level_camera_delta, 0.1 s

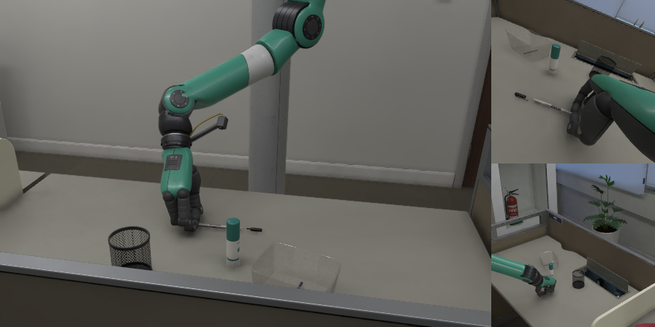R -104 527 878, 22 98 -4, -22 1 -97, 0, tips 25 47 133, 28 66 136, 9 56 79. Camera 525, 0 40 92, 100 -1 0

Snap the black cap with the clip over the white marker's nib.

R507500500500500501500t501507496i501492495m500499500
